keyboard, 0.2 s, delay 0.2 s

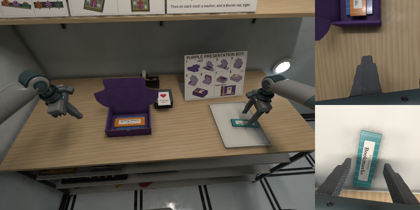R 522 709 515, 0 100 0, 3 0 100, 70. L -382 591 437, 14 98 17, 21 13 -97, 0. Base. Camera 1576, 0 76 65, 100 0 0

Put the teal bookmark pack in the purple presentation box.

-
